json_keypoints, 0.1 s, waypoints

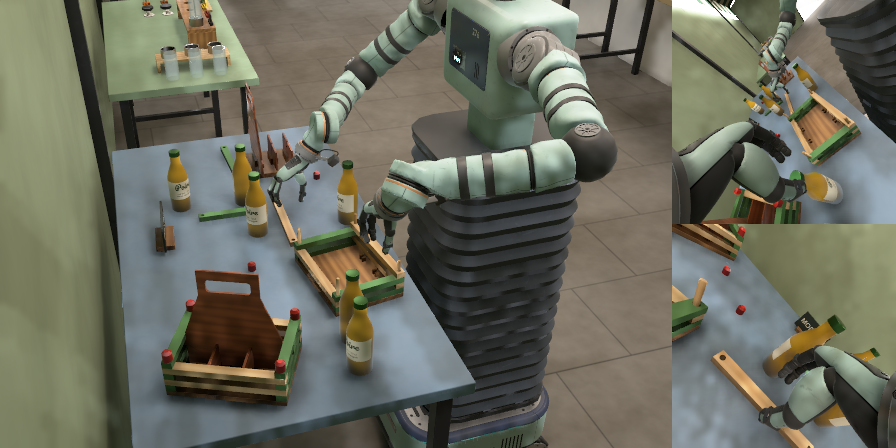R 463 -121 77, 0 1 -100, 100 2 0, 44, tips 13 11 105, 17 67 106, 3 68 105. L 402 349 243, 0 0 -100, -27 96 0, 34, tips 13 -16 105, 18 -62 106, 4 -63 106. Base. Camera 802 1418 1019, -24 -81 -54, -96 29 -1
{"right": {"points": [463.6, -122.5, 196.8, 431.6, -122.0, 76.9, 495.4, -120.6, 76.8], "thumb": [12.8, 11.0, 104.7], "index": [17.3, 66.9, 105.7], "middle": [3.5, 67.8, 105.5]}, "left": {"points": [401.8, 349.5, 363.2, 394.8, 375.0, 243.1, 409.2, 323.0, 243.3], "thumb": [12.5, -15.9, 104.6], "index": [17.6, -62.2, 105.5], "middle": [3.8, -62.8, 105.7]}, "base": [0.0, 0.0, 0.000]}

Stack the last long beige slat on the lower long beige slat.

{"right": {"points": [474.7, -139.2, 180.8, 442.7, -139.3, 60.9, 506.4, -138.7, 60.8], "thumb": [13.2, 11.3, 104.6], "index": [17.2, 67.1, 105.7], "middle": [3.3, 67.1, 105.4]}, "left": {"points": [401.7, 349.3, 363.0, 394.5, 375.1, 242.9, 409.0, 322.9, 243.1], "thumb": [12.4, -16.0, 104.6], "index": [17.6, -62.1, 105.5], "middle": [3.8, -62.9, 105.7]}}
